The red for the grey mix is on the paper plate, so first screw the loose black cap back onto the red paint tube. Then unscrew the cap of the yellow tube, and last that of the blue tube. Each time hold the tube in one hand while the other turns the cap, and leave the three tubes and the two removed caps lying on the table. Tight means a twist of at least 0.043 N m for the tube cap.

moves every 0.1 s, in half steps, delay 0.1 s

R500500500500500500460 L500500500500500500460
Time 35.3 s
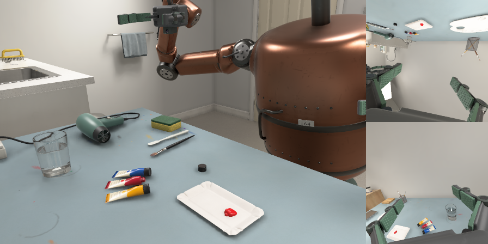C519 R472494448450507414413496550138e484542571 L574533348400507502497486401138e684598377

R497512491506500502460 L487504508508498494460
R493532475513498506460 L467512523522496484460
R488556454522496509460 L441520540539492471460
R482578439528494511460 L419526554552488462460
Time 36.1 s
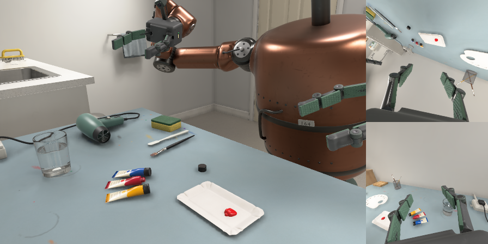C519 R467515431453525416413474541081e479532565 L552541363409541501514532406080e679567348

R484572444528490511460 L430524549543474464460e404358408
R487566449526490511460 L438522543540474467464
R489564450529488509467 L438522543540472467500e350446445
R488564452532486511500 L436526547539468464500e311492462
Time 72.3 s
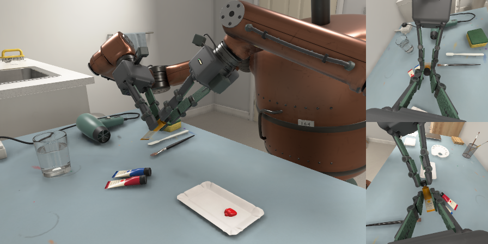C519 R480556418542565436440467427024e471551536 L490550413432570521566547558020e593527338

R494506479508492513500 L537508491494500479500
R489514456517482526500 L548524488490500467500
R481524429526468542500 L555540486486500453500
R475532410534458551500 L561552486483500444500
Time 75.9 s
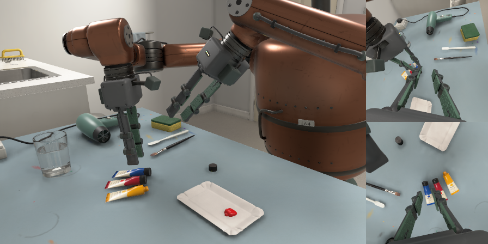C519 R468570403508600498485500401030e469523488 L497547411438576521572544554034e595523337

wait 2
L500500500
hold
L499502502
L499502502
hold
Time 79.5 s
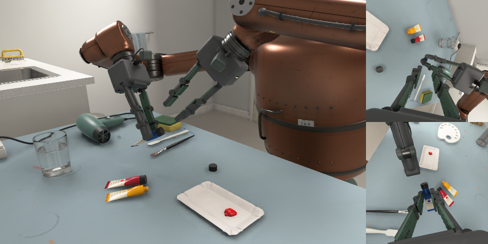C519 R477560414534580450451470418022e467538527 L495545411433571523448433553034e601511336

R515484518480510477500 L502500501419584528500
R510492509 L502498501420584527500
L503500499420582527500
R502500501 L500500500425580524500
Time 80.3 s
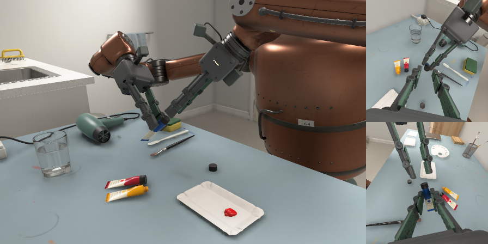C519 R480556418542565437440467427022e470545539 L495545411433571523542510590034e601509336

hold
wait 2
L500498500
L498500499
L492508504499498502500e492496504
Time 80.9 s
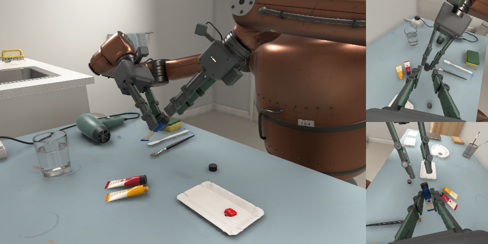C519 R480556418541565437440467427022e470545539 L495545411433571523549519585034e601509336

L485520508e485500506
L477528512497498501500
L474530510497498501500
L477524507
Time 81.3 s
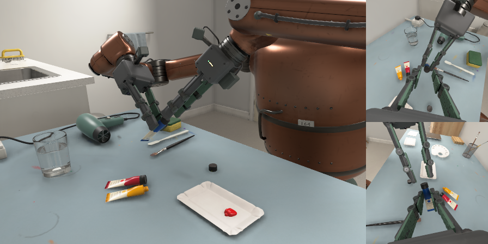C519 R480556418541565437440467427022e470545539 L493548412432570522548520585034e599509337

L484516503
L493508502
hold
hold
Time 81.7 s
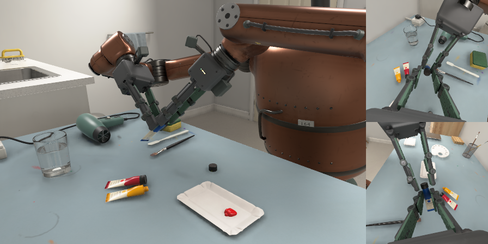C519 R480556418541565437440467427022e470545539 L489551413432570521548521585034e596510338

hold
L502498501500500500480
hold
hold
hold
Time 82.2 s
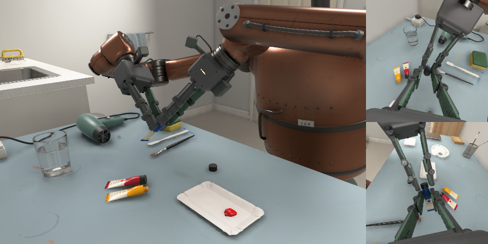C519 R480556418541565437440467427022e470545539 L489551413432570521548521585025e596510338

hold
hold
L500500500500500500493
hold
L500500500516486497500
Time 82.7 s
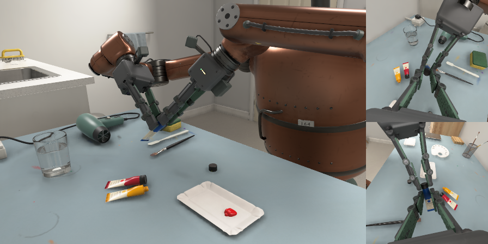C519 R480556418541565436440467427022e470545539 L489551413432570521548521585020e596510338

L500498500542458488500
L500498500565432481500
L500498500577420477500
L500500500580418475500
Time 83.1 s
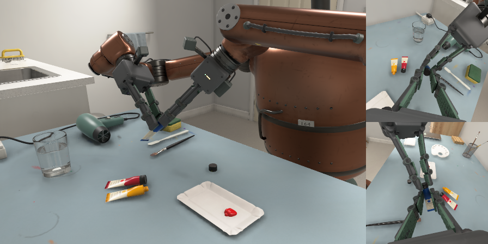C519 R480556418541565437440467427022e470545539 L489551413432570521523494597020e595512338

L500500500581418476500
L500500500581416476500
L500498500581416476500
L500498500580418475500
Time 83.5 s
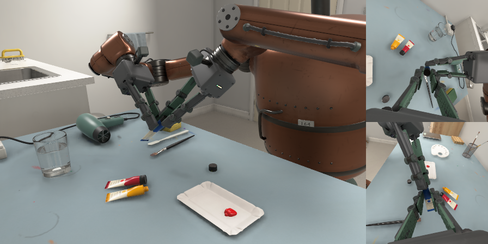C519 R480556418541565437440467427022e470545539 L489551413432570521465444575020e594517338

L500498500580418475500
L500500500580418475500e498516499
L500500500581416478500
L500498500581416478500
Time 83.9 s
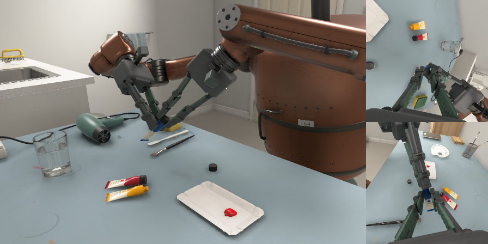C519 R480556418541565437440467427022e470545539 L489551413432571521433429523020e594520338

L502498501580416475500
L500498500566432479500
L500500500539460490500
R502500501500500500510 L500500500
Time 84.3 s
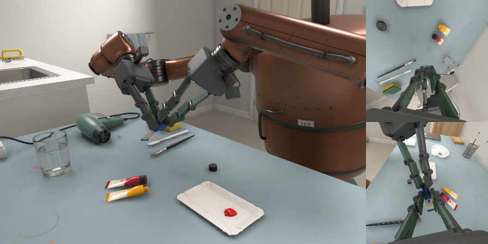C519 R480556418541565436440467427022e470545539 L489551413432571521428443460020e593523338

hold
hold
hold
hold
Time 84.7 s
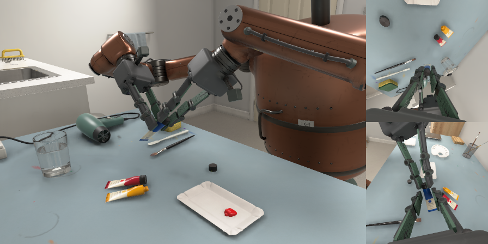C519 R481556418541565437440467427032e470545539 L489551413432570521430444456020e593524338

R500500500500500500490
hold
hold
hold
hold
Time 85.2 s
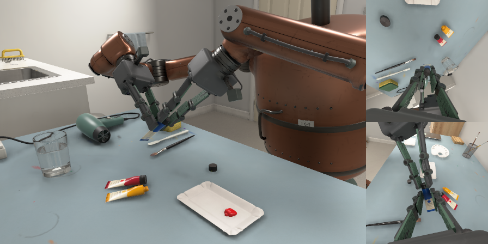C519 R480556418541565436440467427024e470545539 L489551413432570522429445456020e593524338

L500498500500498500511
hold
hold
L502500501
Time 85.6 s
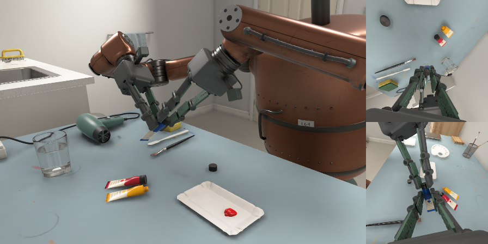C519 R480556418541565437440467427024e470545539 L489551413432570521430445455025e593524338

hold
hold
L500500500486516504500
R500498500 L500500500458544512500
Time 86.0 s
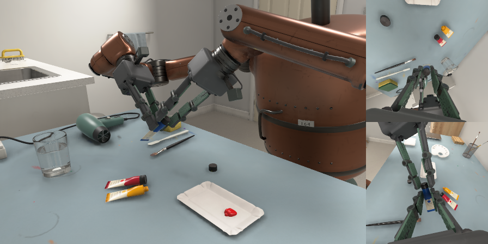C519 R480556418541565437440467427024e470545539 L489551413432570521430445456031e593524338

L500498500434568521500
L502498501422580525500
L502498501420582527500
L503500499420582525500
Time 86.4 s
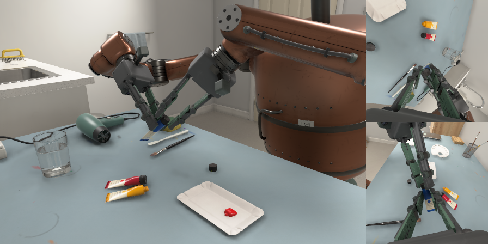C519 R480556418541565437440467427024e470545539 L489551413432570521430429509031e594521338

L502500501419582524500
L500500500419582524500
L500498500419582524500
L500500500420582525500
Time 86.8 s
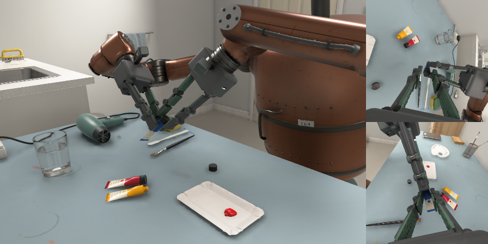C519 R480556418541565437440467427024e470545539 L489551413432570521462442572031e594517338

L503498499420582525500
L502498501420584525500e506476500
L502498501419584524500
L500500500420582525500
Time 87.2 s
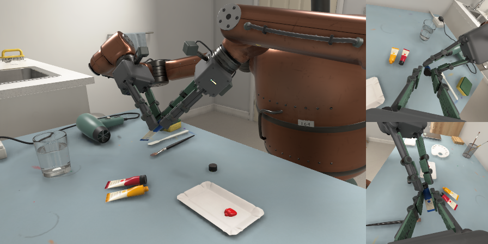C519 R480556418541565437440467427024e470545539 L489551413432570521513484598031e595514338

L500500500434568521500
L500500500460540512500
hold
hold
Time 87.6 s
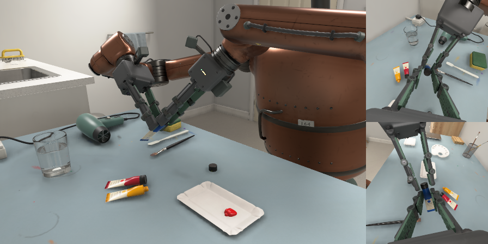C519 R480556418541565437440467427024e470545539 L489551413432570521548520586031e596511338

L502500501500500500483
hold
hold
L500498500
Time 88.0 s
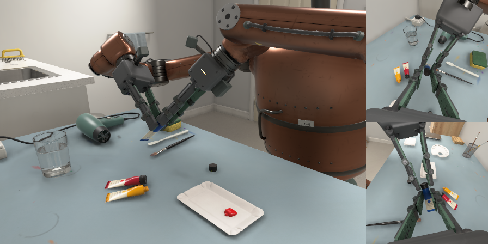C519 R480556418541565437440467427024e470545539 L489551413432570521548521585021e596511338

hold
hold
L500498500516484495493
L500498500544454487504
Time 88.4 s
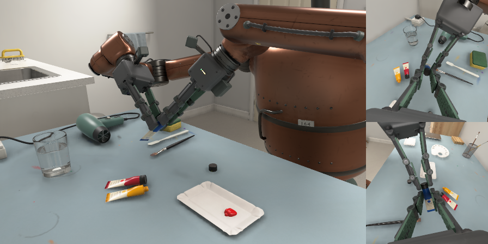C519 R480556418541565437440467427024e470545539 L489551413432570521546519586020e596511338

L502498501570428479500
L502498501584414475500
L502498501586412475500
L500498500586410475500e498516499
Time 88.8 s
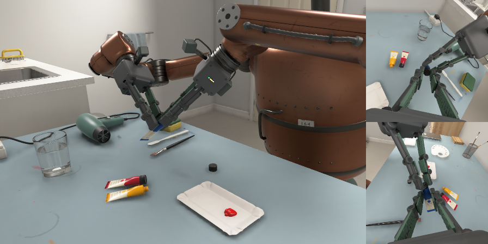C519 R480556418541565437440467427024e470545539 L489551413432570521500471596020e595514338

L501498498586410475500
L501498498586410473500
L501498498586412473500
L501498498586412473500
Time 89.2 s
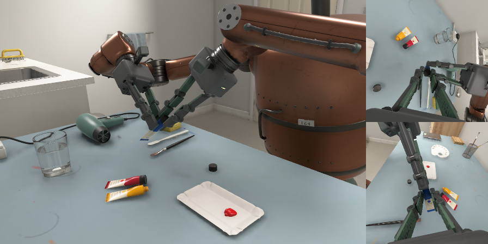C519 R480556418541565436440467427024e470545539 L489551413432570521449434555020e594518338

L502498501586410473500
L502498501586410473500
L502498501586410473500
L501498498586412475500e497520501
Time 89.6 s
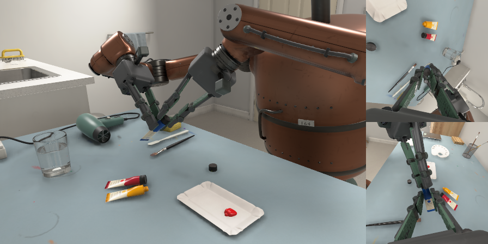C519 R480556418542565437440467427024e470545539 L489551413432570522427432491020e594521338

L501498498584410475500
L503498499584410475500
L502498501586410473500
L502498501586410473500
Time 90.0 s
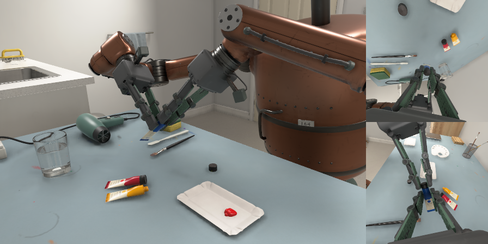C519 R480556418542565436440467427024e470545539 L489551413432570521443467425020e593525338

L501498498586412473500
L501498498585412473500
L503498499585410473500
L503498499585410473500
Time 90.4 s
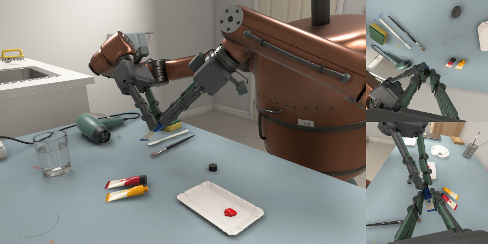C519 R480556418541565436440467427024e470545539 L489551413432570522498528404020e591533339

L502498501584410475500
L502498501586410475500
L503498499586410473500
L503498499586410473500
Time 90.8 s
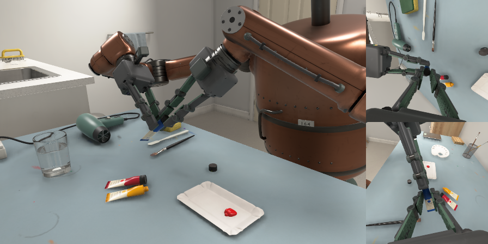C519 R480556418542565437440467427024e470545539 L490551413432570521545563437020e590538341

L501498498586412473500
L500498500585410473500
L502498501585412473500
L502498501585410473500e488532517
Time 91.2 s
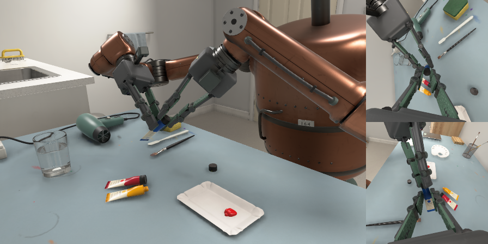C519 R480556418541565437440467427024e470545539 L490551413432570521573566517020e587546344

L504498499570428479500
L504496499542456486500
L504494499
hold
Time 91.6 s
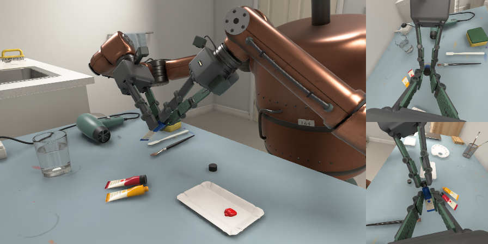C519 R480556418541565437440467427024e470545539 L490550413432570521566547558020e587550346

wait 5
L502498501
hold
hold
L511496499499500497500
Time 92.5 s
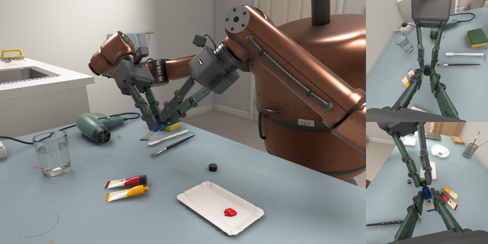C519 R480556418541565437440467427024e470545539 L490550413432570521566547559020e587549346

R500500500 L521498499499500491500
R494506492510496509500 L535506503494500479500
R487514481518490521500 L544522508490500465500
R476524469531482533500 L550540514486500453500
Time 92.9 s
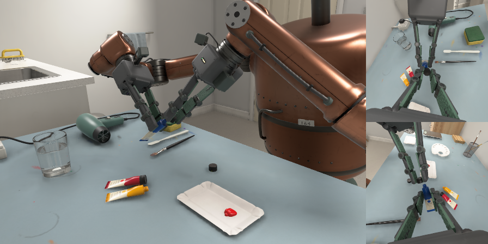C519 R480557417541568439442467425024e470545538 L494550413437575520570543558020e586548345

R470532463541476541500 L555554518483500444500
R465534459546472545500 L558558521482500439500e438450535
R466536457550470546500 L558558521480500439500e443436532
R466538457549470543500 L555558518481500441500e453430529
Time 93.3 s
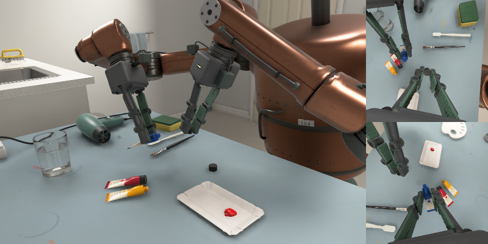C519 R474564410527591468465478409024e465532512 L505561417471595509582520554020e575537351

R469538460548472539500 L549560516483500448500e462432527
R474542469538476531500 L538562512488500460500e474452521
R482550477529482522500 L527562509492500472500e486470512
R489556488517490514500 L513558504e495482503
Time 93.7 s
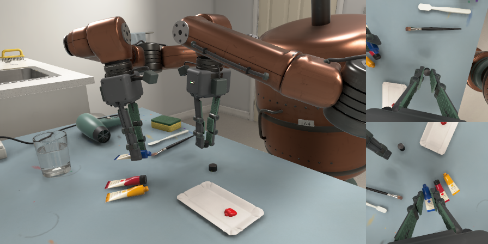C519 R469571404511599495482497402024e469525491 L513572419497600500585502553020e569527355

R496552494 L505548504500500494500e501496498
R498540499 L502534501
R500524500 L502518501
L502508501
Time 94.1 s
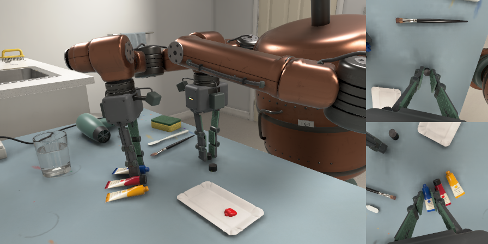C519 R468579403509600499484500401024e469528489 L513579419500600500585500553020e570527355

R502502501500500500506 L502504501500500500514
hold
L500500500
hold
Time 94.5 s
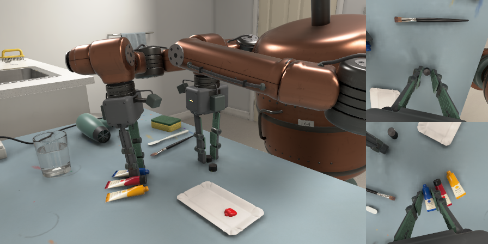C519 R468580403509600499484501401030e469528489 L513580419500600500585500553032e570527355

hold
hold
R500482500 L502478501499500502500
R500464500497500501500 L503458499e504460495
R496444505494500504500 L508434494499500510500e518434485
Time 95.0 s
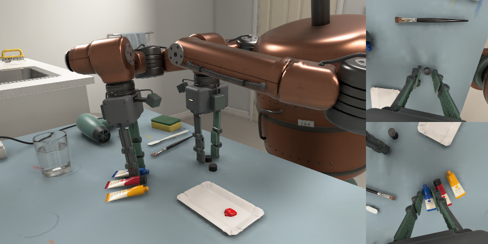C519 R468578403509600499484501401030e469528489 L513578419500600500585500553034e570527355

R494436513489500509540 L515426486498500520540e537432470
R486432523482502517540 L528424473497500535540
R479436531474504523540 L536428461497500547540
R474446536469504526540 L541438459498500552540
